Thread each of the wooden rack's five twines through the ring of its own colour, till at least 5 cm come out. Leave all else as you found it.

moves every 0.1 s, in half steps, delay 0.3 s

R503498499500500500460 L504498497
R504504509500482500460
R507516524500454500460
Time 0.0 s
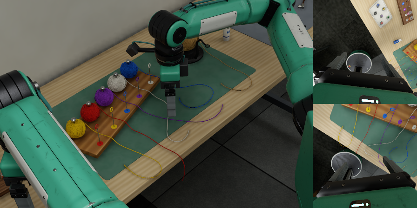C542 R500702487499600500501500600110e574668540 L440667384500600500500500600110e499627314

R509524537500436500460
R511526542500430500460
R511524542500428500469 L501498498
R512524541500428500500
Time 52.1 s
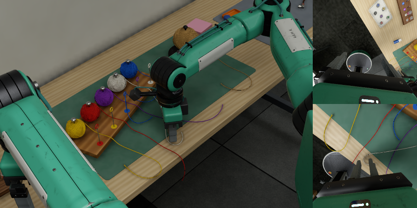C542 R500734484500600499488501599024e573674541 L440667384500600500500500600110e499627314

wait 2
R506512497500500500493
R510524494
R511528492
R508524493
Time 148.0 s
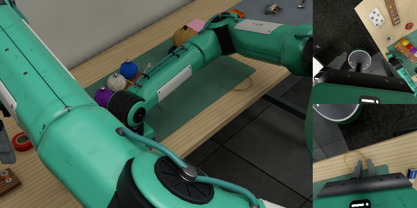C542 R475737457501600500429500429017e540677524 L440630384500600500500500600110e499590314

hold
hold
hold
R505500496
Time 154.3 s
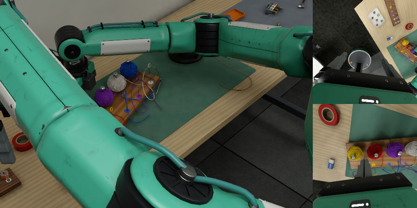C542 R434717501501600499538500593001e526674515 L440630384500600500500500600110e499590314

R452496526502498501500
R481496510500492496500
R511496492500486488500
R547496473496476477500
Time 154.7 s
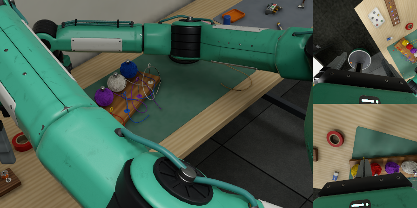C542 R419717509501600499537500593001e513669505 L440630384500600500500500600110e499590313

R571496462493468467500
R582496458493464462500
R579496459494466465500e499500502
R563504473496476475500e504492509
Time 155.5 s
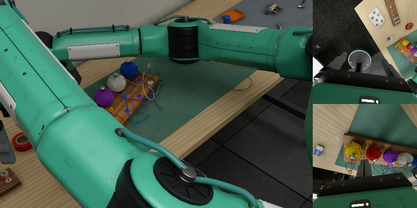C542 R439718499535594499504499600001e513668506 L440630384500600500500500600110e499589314

hold
hold
hold
hold
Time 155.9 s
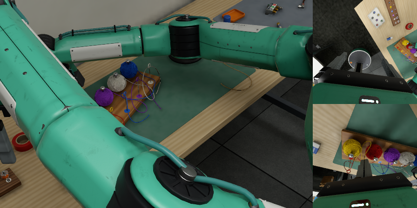C542 R441719499537593499503500600001e514668507 L440630384500600500500500600110e499589313

hold
R504492497
R505488496e494488499
R507486495e496484503
R509488496e498486504
R512494495e500492504
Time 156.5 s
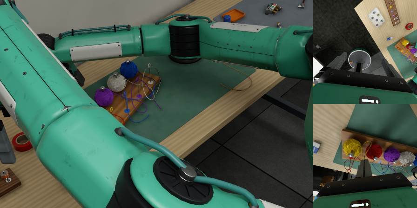C542 R441718499537593498503500600001e514668507 L440630384500600500500500600110e499589313

R515500497e505494507
R521502500501504503500e514494517
R523502504501510507500e525496525
R527502505500516512500
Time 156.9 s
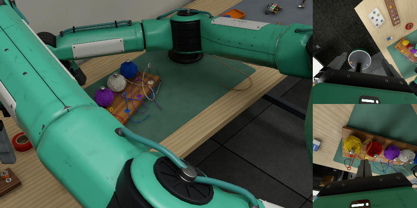C542 R443717498537593499503500600001e516665510 L440630384500600500500500600110e499589313

R529502505500520516500
R530502503502524517500
R531502501504524518500
R530502498504524518500
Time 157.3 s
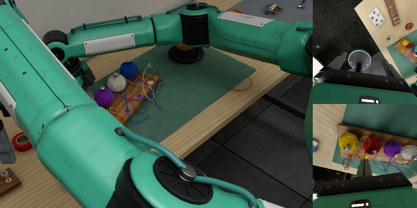C542 R447718499530595496512500599001e522664515 L440630384500600500500500600110e499589313

R528500499503522515500
R519500499502512508500
R508498498501504503500
hold
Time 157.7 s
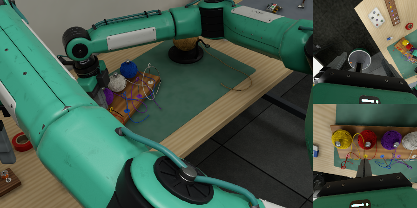C542 R454719500515599495531500595001e536665526 L440630384500600500500500600110e499589313

hold
hold
hold
hold
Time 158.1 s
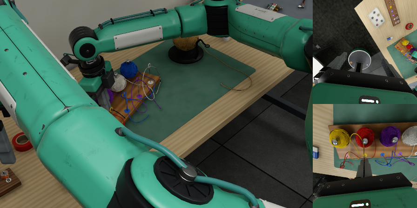C542 R455719500514599495533500594001e537664527 L440630384500600500500500600110e499590313

hold
R500504500500500500516
R502510501500500500521
R503508499
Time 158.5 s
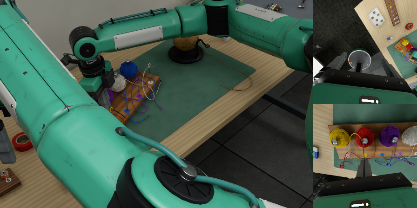C542 R455719500514599495533500594001e537664527 L440630384500600500500500600110e499589313

R506502497501500503500
R519502490504506509500
R533504486507514513500
R534504484506516515500
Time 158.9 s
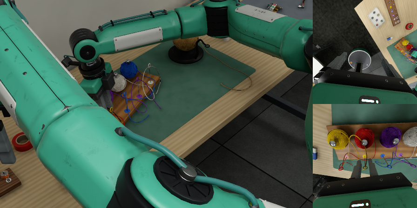C542 R455721500514599495533500594022e537665526 L440630384500600500500500600110e499589313

R525502488505514516500
R513500493503510511500
R505498496501504503500
hold
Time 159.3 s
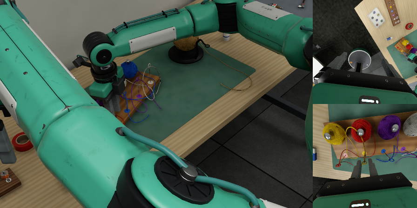C542 R461723498503600499542500591022e546664531 L440630384500600500500500600110e499589313

R501498498500500500478
hold
hold
hold
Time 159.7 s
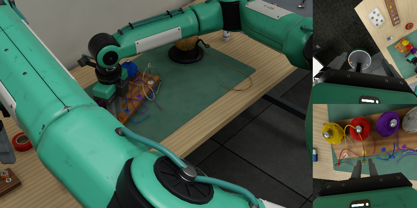C542 R461723497501600499544500590019e547664532 L440630384500600500500500600110e499590313

hold
hold
R519508490
R536518481
R548526474502502501500
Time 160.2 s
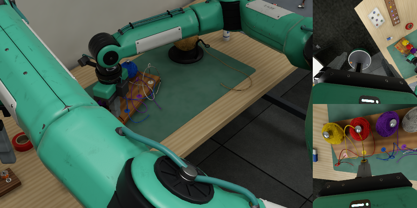C542 R461723497501600499544500590000e547664532 L440630384500600500500500600110e499589314

R552528472
R555530471499502502500
R552530472499502502500e522492510
R547526476502502501500e517494507
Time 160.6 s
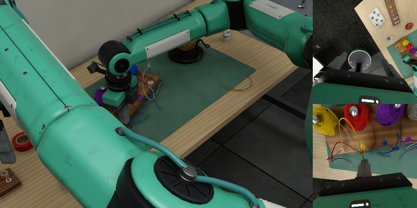C542 R468728493501600500545500590000e551664533 L440630384500600500500500600110e499589313

R538520480502502501500
R523510487
hold
hold
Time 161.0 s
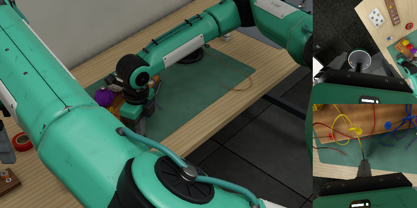C542 R478734488500600500546500589000e556663535 L440630384500600500500500600110e499590314

hold
hold
hold
hold
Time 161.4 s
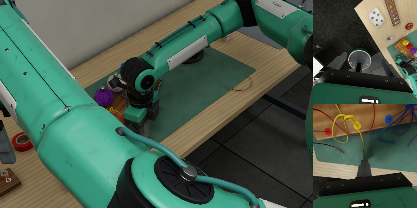C542 R480735487500600500546500589000e558663536 L440630384500600500500500600110e499590314

hold
hold
hold
hold
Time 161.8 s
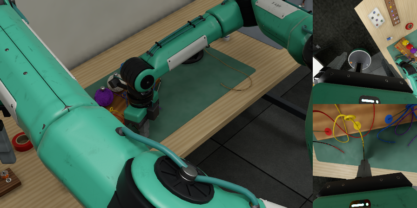C542 R480735487500600500546500589000e558663536 L440630384500600500500500600110e499590314

hold
hold
R501498498500500500517
hold
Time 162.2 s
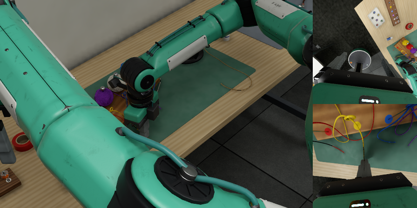C542 R480735487500600500546500589000e558663536 L440630384500600500500500600110e499590314

hold
hold
R509490496
R523474487
R537454482
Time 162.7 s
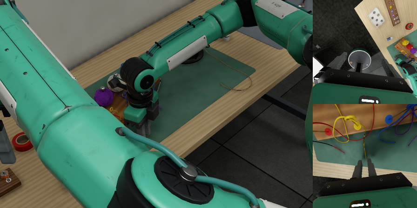C542 R480735487500600500546500589017e558663536 L440630384500600500500500600110e499590314

R546434478
R548422474500500500540
R546418475500500500540
R545422477500500500533
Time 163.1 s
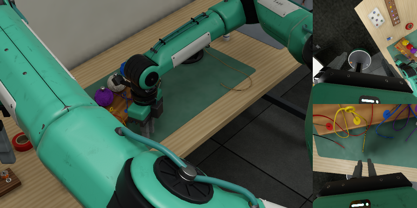C542 R484730485500600500546500589017e560660537 L440630384500600500500500600110e499590314

R541426479
R536436481
R527448483
R520464488
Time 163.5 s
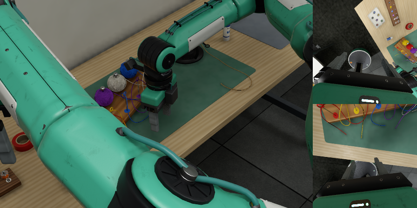C542 R494714480499600500546500589060e566654539 L440630384500600500500500600110e499590314

hold
hold
hold
hold
